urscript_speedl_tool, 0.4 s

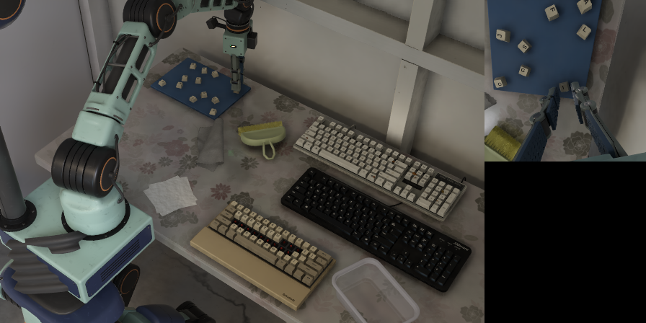R -9 1285 1597, -1 100 0, 26 0 97, 23. Base. Camera 1332, 0 71 70, 100 0 0

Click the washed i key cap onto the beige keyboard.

speedl(in_tool([0.002, -0.004, 0.020, 0.00, 0.00, 0.10]), a=5)
rq_move(212)
set_base([0.000, 0.000, 0.000])
